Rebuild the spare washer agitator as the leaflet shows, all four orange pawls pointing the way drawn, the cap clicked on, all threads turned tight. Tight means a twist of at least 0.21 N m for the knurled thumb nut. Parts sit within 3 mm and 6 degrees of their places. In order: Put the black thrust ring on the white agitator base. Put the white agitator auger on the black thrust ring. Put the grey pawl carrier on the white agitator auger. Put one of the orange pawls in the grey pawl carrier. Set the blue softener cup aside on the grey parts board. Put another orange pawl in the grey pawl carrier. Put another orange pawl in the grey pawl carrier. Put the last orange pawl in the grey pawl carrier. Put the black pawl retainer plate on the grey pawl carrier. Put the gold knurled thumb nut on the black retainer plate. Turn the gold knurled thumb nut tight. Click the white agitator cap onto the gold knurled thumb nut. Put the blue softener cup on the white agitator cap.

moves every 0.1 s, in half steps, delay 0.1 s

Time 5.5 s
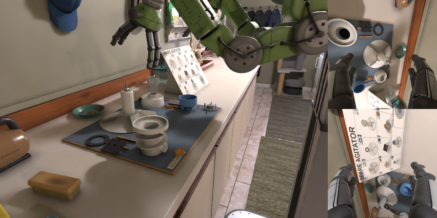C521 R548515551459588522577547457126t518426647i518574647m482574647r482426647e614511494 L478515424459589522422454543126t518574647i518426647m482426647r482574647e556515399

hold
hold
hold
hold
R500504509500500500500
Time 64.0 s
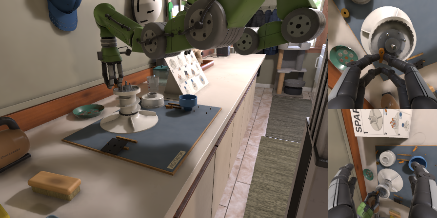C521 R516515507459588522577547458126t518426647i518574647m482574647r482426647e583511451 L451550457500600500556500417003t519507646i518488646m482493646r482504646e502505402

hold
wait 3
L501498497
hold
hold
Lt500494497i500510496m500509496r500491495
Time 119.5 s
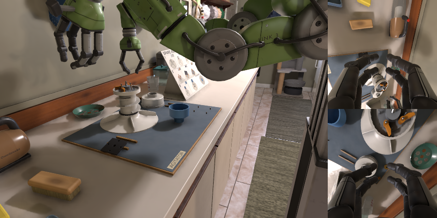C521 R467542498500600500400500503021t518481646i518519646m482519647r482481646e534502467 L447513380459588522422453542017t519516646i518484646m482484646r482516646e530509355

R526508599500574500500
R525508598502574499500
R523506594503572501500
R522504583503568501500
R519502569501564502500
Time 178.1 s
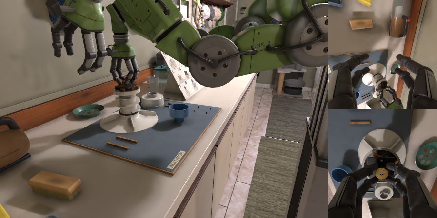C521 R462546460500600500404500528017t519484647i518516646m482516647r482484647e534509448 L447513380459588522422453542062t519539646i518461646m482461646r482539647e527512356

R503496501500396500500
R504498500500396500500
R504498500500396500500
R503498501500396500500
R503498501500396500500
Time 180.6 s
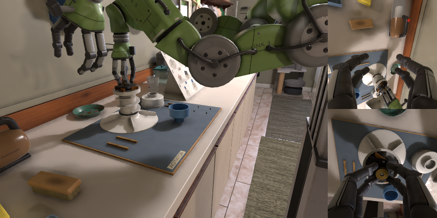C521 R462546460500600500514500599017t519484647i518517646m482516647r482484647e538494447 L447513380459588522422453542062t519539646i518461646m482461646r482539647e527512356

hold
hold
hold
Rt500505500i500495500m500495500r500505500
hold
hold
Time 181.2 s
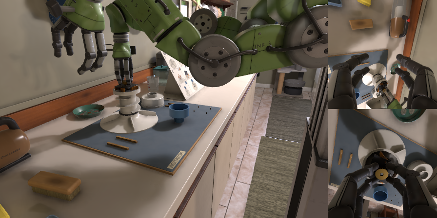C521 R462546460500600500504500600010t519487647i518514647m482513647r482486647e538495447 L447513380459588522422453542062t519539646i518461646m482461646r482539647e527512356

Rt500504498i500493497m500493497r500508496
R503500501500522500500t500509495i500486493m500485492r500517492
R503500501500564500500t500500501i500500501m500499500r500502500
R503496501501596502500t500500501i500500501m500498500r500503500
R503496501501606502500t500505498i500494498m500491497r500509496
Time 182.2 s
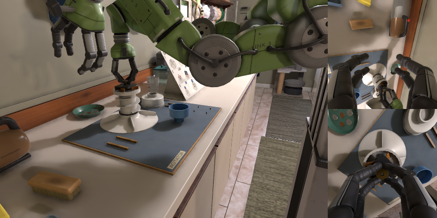C521 R462546459500600500599500513000t519492645i518508645m482509645r482491645e536503448 L447513380459588522422453542062t519539646i518461646m482461646r482539647e527512356

R501498502500608500500t500503499i500495498m500493498r500506498
R501498502500606500500t500501500i500497499m500495499r500504499
R501498502500606500500t499500500i500498500m500496499r500502500e496504500
R501498502500606500500t499499500i500499500m500497499r500501500
R501498502500606500500i500499500m500497499r500500499e496502502
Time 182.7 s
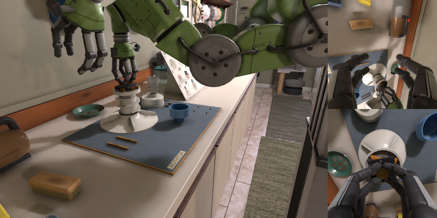C521 R462546459500600500565500424001t519492646i518509646m482511646r482491646e535506448 L447513380459588522422453542062t519539646i518461646m482461646r482539647e527512356

R501498502500608500500t500499500i500500499m500498499r500500499e496500502
R501500502500606500500r500499500e498498501
R501500502500606500500t500499500m500499499e498498501
R501498502500606500500m500498499e498498501
R501498502500606500500t500501500i500498500m500497499r500502500e496500502
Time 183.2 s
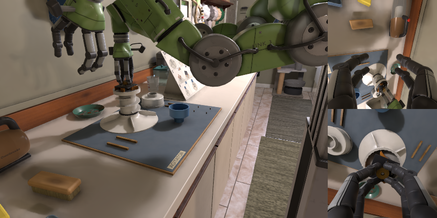C521 R462546459500600499471500404004t519490646i518510645m482511646r482490646e535506448 L447513380459588522422453542062t519539646i518461646m482461646r482539647e527512356

R501498502500606500500t500504499i500495498m500494498r500504498e496500502
R501498502500606500500i500494498m500493497r500506497e498500501
R501498502502606499500i500495498m500495498r500505498e500498500
R501498502500608500500t499502499i500497499m500497499r500503499e500498500
R501498502501606502500t499501500i500499500m500499500r500501500
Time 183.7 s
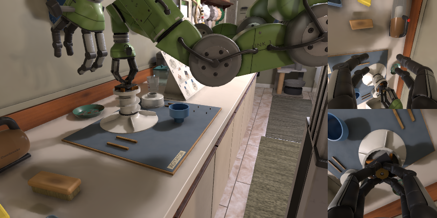C521 R462546459500600500404500472002t519491646i518508645m482509645r482490646e535506448 L447513380459588522422453542062t519539646i518461646m482461646r482539647e527512356

R504498503501606502500i500500501e496504502
R504498503500606500500t500501500i500501501m500500501r500501500e500496500 Le500502500
R501500502500608500500r500501500
R501500502500606500500r500500499
R503498501500582500500i500501500r500500499
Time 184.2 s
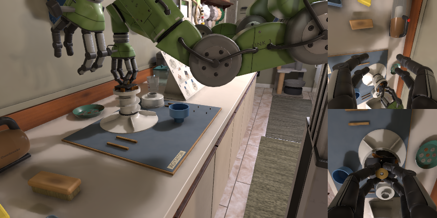C521 R462546459500600500424500565003t519489647i518509646m482510647r482489646e535508448 L447513380459588522422453542062t519539646i518461646m482461646r482539647e527512356

R503498501500540500500m500501500
Rt499501499
Rr500501500
R503498501501500502500
hold
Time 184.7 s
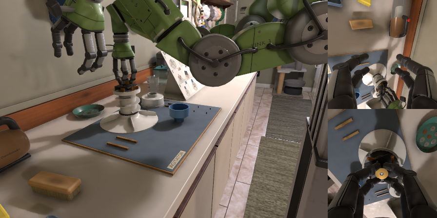C521 R462546460500600500437500577005t518489646i518510646m482511647r482488646e535509448 L447513380459588522422453542062t519539646i518461646m482461646r482539647e527512356

R503500501500500500500t500501500m500499499
Rr500502500
R503498501
Rr500501500
Rt500500499m500500501r500500499
Rt500499500i500501500m500501501r500499500
Rt500498500i500502500m500502500r500498500
Rt500497500i500503500m500503500r500497500
Rt500497500i500504500m500504500r500496500
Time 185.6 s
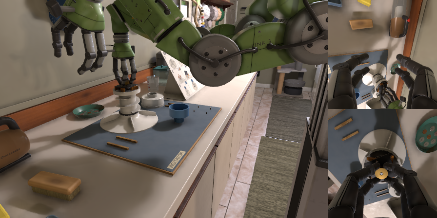C521 R462546460500600500437500577008t519487647i518511646m482512647r482487646e534509448 L447513380459588522422453542062t519539646i518461646m482461646r482539647e527512356

Rt500497500r500496500
Rr500496500
R504498500500476500500r500499500
R504498500500432500500i500502500m500502500r500501500
R503498501500402500500r500501500
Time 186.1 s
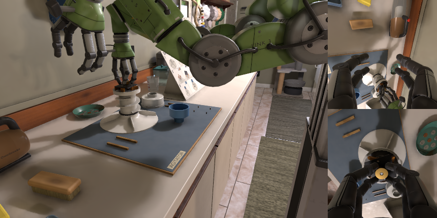C521 R462546460500600500421500561014t519484647i518514646m482515647r482483646e535508448 L447513380459588522422453542062t519539646i518461646m482461646r482539647e527512356

R503496501500394500500m500501500
R503496501500392500500
R504498500500392500500
R504498500500392500500
R502496499498392501500
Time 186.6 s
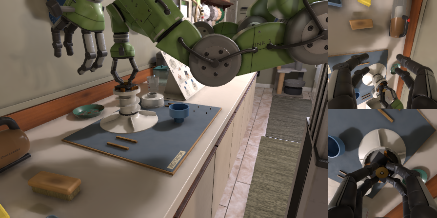C521 R462546460500600500406500465016t519484647i518516646m482516647r482484646e536503448 L447513380459588522422453542062t519539646i518461646m482461646r482539647e527512356

R503496501500390500500
R503498501500392500500
R504500500500392500500
R503498501500392500500
R503498501500392500500
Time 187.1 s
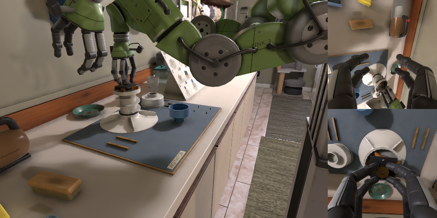C521 R462545460500600500480500402016t519484647i518516646m482516647r482484646e537499448 L447513380459588522422453542062t519539646i518461646m482461646r482539647e527512356

R503498501500392500500
R504498500500390500500
R504498498500392500500
R503498501500392500500e498496501
R503498501500392500500
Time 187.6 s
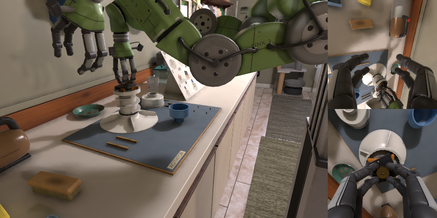C521 R462545460501600500573500431016t519484647i518516646m482516647r482484646e538495447 L447513380459588522422453542062t519539646i518461646m482461646r482539647e527512356

R503498501500392500500e498500501
R504498498498392501500
R504500500498392501500e500498500
R503498501500390500500e498502501
R503500501500390500500
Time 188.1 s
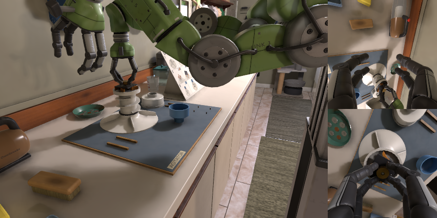C521 R462545460500600500597500526016t519484647i518516646m482516647r482484646e538494447 L447513380459588522422453542062t519539646i518461646m482461646r482539647e527512356

R503500501500392500500
R503500501501392502500
R504500500498392501500
R504500500500392500500
R503498501500392500500
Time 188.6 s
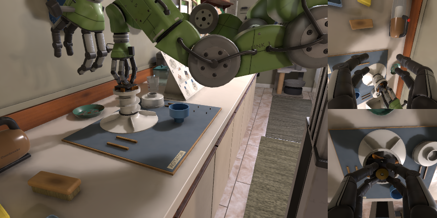C521 R462546460500600500530500596016t519484647i518516646m482516647r482484646e538490447 L447513380459588522422453542062t519539646i518461646m482461646r482539647e527512356

R503500501500416500500
R503498501498458501500
hold
hold
hold
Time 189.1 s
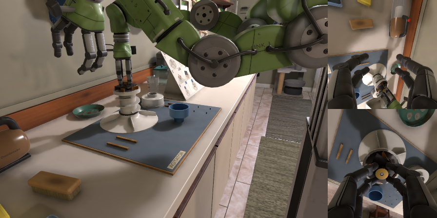C521 R462546460500600500491500600016t519484647i518516646m482516647r482484646e539488447 L447513380459588522422453542062t519539646i518461646m482461646r482539647e527512356

Rt500505500i500496500m500495500r500504500
hold
Rr500505500
Rt500501499i500497499m500496498r500504498
R503500501500524500500t500504497i500493497m500491496r500509496
R503500501500566500500t500503498i500496498m500494497r500506497
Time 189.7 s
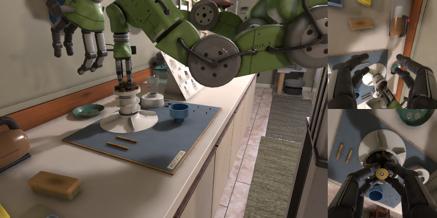C521 R462546460500600500493500600007t519489646i518512646m482511646r482487646e539489447 L447513380459588522422453542062t519539646i518461646m482461646r482539647e527512356

R503498501500596500500i500497499m500494498r500506498
R503498501501606502500t500505498i500493497m500490496r500509496
R503498501503606501500t499508497i500489495m500486493r500514494
R500496500500606500500t499509496i500487494m500484492r500516493
R500496500500608500500t499509496i500487494m500484492r500517492
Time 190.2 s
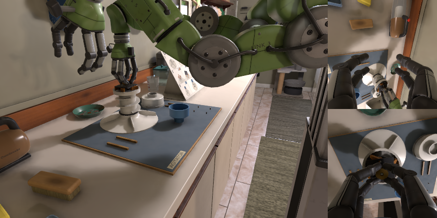C521 R463546460500600500574500568000t519492644i518507644m482508645r482490645e538495447 L447513380459588522422453542062t519539646i518461646m482461646r482539647e527512356

R501496502500608500500t500510496i500485493m500482492r500518492
R501496502500608500500t500509496i500486493m500483492r500517492
R501496502501606502500t499507497i500488495m500485494r500514494
R501496502503606501500t499505498i500490496m500489495r500511495
R501496502500606500500t499503499i500493498m500492497r500508497
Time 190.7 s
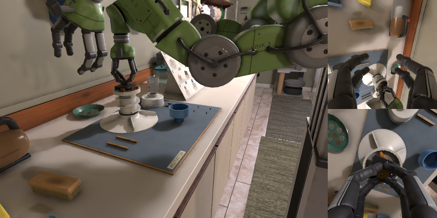C521 R462546459500600500597500475000t519494644i518508644m482507645r482492645e537500447 L447513380459588522422453542062t519539646i518461646m482461646r482539647e527512356

R501496502500608500500t499502500i500495499m500494498r500506498
R501496502500608500500t499500500i500497499m500497499r500504499
R501498502500608500500t499499500i500498499m500498499r500503499
R501498502500606500500t499499500i500498499m500498499r500502499
R501498502500606500500i500499500e494508501
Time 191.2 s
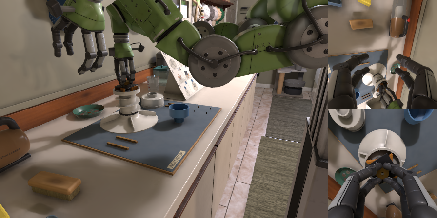C521 R462546459500600500531500405001t519492645i518509645m482509646r482491646e535505448 L447513380459588522422453542062t519539646i518461646m482461646r482539647e527512356

R501498502500608500500t500500501r500501500e496500502
R501498502500606500500i500500501m500498499e496498502
R501498502500606500500r500501500e498498501
R501498502500606500500t499500500m500498500r500501500
R501498502500608500500t499500500e496502502
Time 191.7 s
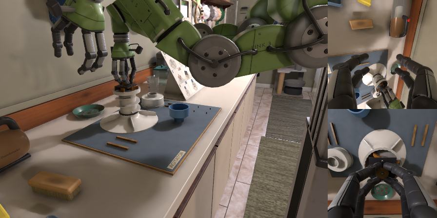C521 R462546459500600499437500422003t519491646i518510647m482510646r482490646e535506448 L447513380459588522422453542062t519539646i518461646m482461646r482539647e527512356

R502498504500608500500m500499500e498498501
R504500503500608500500r500500499e498500501
R503500501500606500500i500500499e498502501
R503500501502606499500e497498499
R503498501502608499500
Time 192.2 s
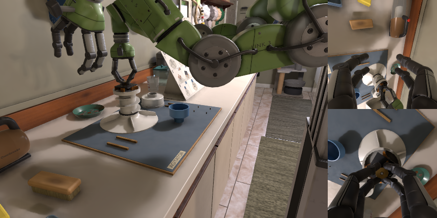C521 R462546459500600499401500511004t519490647i518510646m482509646r482489646e535506448 L447513380459588522422453542062t519539646i518461646m482461646r482539647e527512356

R503498501501608502500r500501500e496512502
R503498501501582502500
R503498501500540500500r500501500
hold
hold
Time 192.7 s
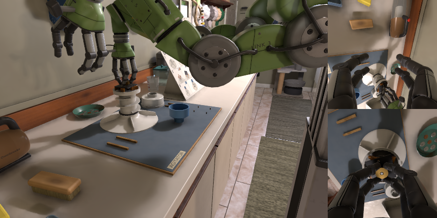C521 R462546460500600500430500571005t519489647i518510646m482509646r482489646e534508448 L447513380459588522422453542062t519539646i518461646m482461646r482539647e527512356

hold
Rt500500499i500502500m500501500r500499500
Rt500497499i500504500m500504500r500497500
Rt500495500i500505501m500506500r500495500
Rt500495500i500505501m500506500r500495500
Rr500496500
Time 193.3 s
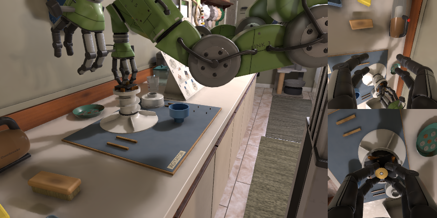C521 R462546460500600500430500571014t519485647i518515646m482514646r482485646e534508448 L447513380459588522422453542062t519539646i518461646m482461646r482539647e527512356

R504498500500492500500
R504498500500454500500
R504498500500414500500r500501500
R503498501498394501500r500501500
R503498501498388501500
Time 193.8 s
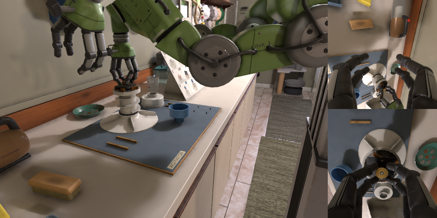C521 R462546460500600500403500525017t519483647i518516647m482516646r482484646e535506448 L447513380459588522422453542062t519539646i518461646m482461646r482539647e527512356

R503496501500388500500
R503496501500388500500
R503496501500388500500
R504498500500388500500
R504498498500390500500
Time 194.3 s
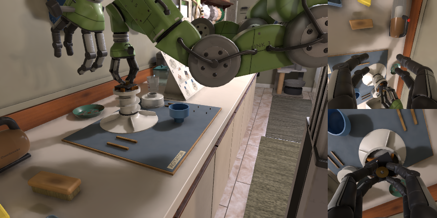C521 R462545460500600500430500429017t519483647i518516647m482516646r482484646e536501448 L447513380459588522422453542062t519539646i518461646m482461646r482539647e527512356

R504498500500390500500
R503498501498388501500
R503498501500388500500
R503498501500388500500
R503498501500388500500
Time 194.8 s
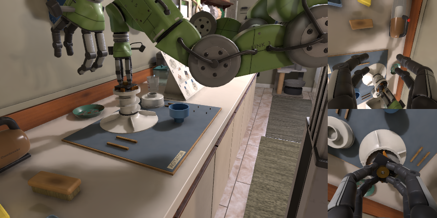C521 R462545460501600500526500404017t519483647i518516647m482516646r482484646e537496448 L447513380459588522422453542062t519539646i518461646m482461646r482539647e527512356

R503498501500390500500e498494501
R504498498500390500500
R504500498498388501500e498506501 Le498498501
R503500501498388501500
R505500502500390500500
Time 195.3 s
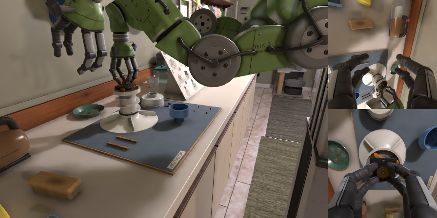C521 R462546460500600500597500474017t519483647i518516647m482516646r482484646e538495448 L447514380459588522422453542062t519539646i518461646m482461646r482539647e527512356

R503498501500390500500
R504500500500388500500
R503500501501388502500
R503500501500388500500
R504500498498396501500
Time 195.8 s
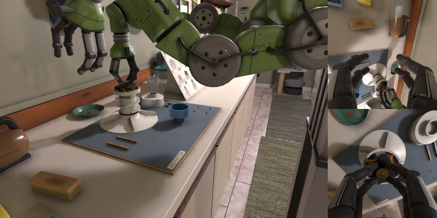C521 R462546460501600501571499570017t519483647i518516647m482516646r482484646e538489447 L447513380459588522422453542062t519539646i518461646m482461646r482539647e527512356

R503498501498436501500
R503500501500476500500
R503498501
hold
Rt500503500i500497500m500498500r500502500
Rt500505500i500495500m500495500r500504500
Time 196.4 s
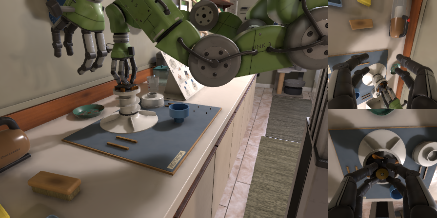C521 R462546460500600500548500588017t519483647i518516647m482516646r482484646e538489447 L447513380459588522422453542062t519539646i518461646m482461646r482539647e527512356

Ri500495500
Rt500502500i500498500m500498500r500502500
Rt500505497i500491496m500492496r500509496
Rt500511494i500482491m500482491r500518491
Rt500515492i500477487m500476487r500524487
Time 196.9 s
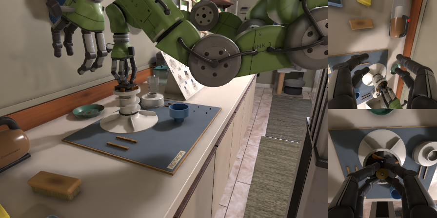C521 R462546460500600500548500588003t519490645i518509645m482512646r482488646e538489447 L447513380459588522422453542062t519539646i518461646m482461646r482539647e527512356

Rt500509496i500486493m500482492r500519492
R503496501501508502500t499510495i500484491m500481490r500520490
R500494500501546502500t499509496i500483490m500480489r500521489
R500496500500588500500t499506497i500486493m500483491r500519491
R500496500500608500500t499506498i500487494m500484492r500517492
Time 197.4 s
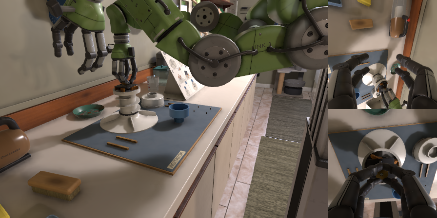C521 R463546460500600500567500574000t519497642i518504643m482508644r482491644e538491447 L447513380459588522422453542062t519539646i518461646m482461646r482539647e527512356

R500496500501612502500t499506497i500486493m500482491r500519491
R500496500501614502500t499507497i500485492m500481491
R500496500500614500500t499506497i500486493m500482492r500518492
R498496501500612500500t499505498i500487494m500484493r500516493
R499496503501612502500t499503499i500489495m500486494r500514494
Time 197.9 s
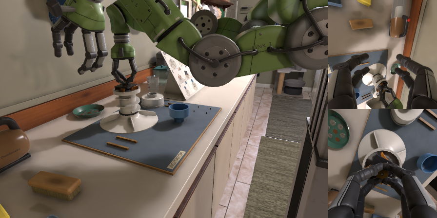C521 R463546459501600500598499480000t519497643i518505643m482508645r482492645e537497448 L447513380459588522422453542062t519539646i518461646m482461646r482539647e527512356

R501496502501612502500t499502500i500491497m500488495r500511496
R499496503500614500500t499500501i500494498m500490497r500509497
R499496503500614500500t499499501i500496499m500493498r500506498
R499498503500612500500t499497501i500498499m500495498r500504498
R499498503500612500500t499497501i500499500m500496498r500503499
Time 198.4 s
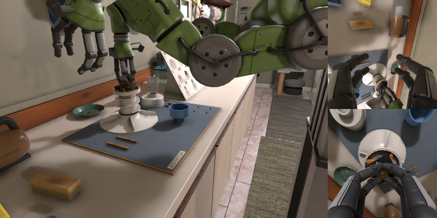C521 R463546459500600500533500406000t519496644i518506645m482510646r482491646e536503448 L447513380459588522422453542062t519539646i518461646m482461646r482539647e527512356

R499498503502614499500t499496501i500501500m500497499r500502499
R500498504502614499500m500498499r500501499e494508501
R502498504500612500500i500501500e496502502
R502498504500612500500t499497502m500499500r500501500e499500503
R502498504500614500500i500502501r500501500e498500501
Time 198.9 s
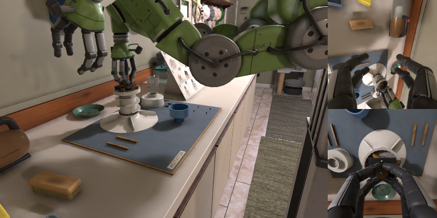C521 R462546459500600500435500424000t519494645i518507645m482510646r482489646e535506448 L447513380459588522422453542062t519539646i518461646m482461646r482539647e527512356

R502498504501614502500t499497501e500500500
R504498503501604502500e498500501
R504498503500566500500
R504498503500526500500r500501500
hold
